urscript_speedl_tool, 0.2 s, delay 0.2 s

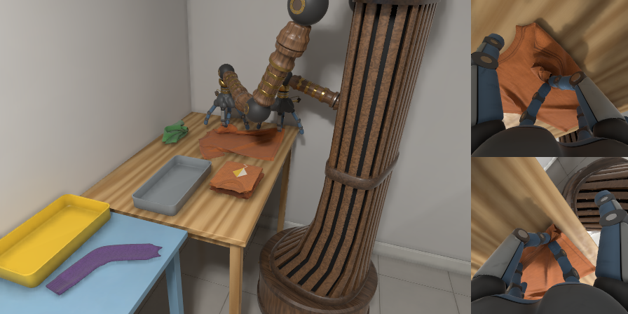R 250 719 1681, 0 100 0, -26 0 -97, 1, tips 0 -11 175, 116 0 177, 0 9 173, -115 0 177. L -37 708 1703, 1 100 -1, 27 1 96, 0, tips 0 11 175, 116 0 177, 0 -9 173, -116 1 176. Base. Camera 1580, 1 47 88, 100 -2 0

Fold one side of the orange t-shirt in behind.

speedl(in_tool([0.004, -0.023, -0.013, -0.01, 0.00, 0.12]), a=5) # right
rq_move(255) # right
set_thumb([0.000, 0.000, 0.000]) # right
set_index([0.000, 0.000, 0.000]) # right
set_middle([0.000, 0.000, 0.000]) # right
set_ring([0.000, 0.000, 0.000]) # right
speedl(in_tool([-0.001, 0.043, -0.020, -0.02, 0.04, 0.16]), a=5) # left
rq_move(255) # left
set_thumb([0.000, 0.000, 0.000]) # left
set_index([0.000, 0.000, 0.000]) # left
set_middle([0.000, 0.000, 0.000]) # left
set_ring([0.000, 0.000, 0.000]) # left
set_base([0.000, 0.000, 0.00])
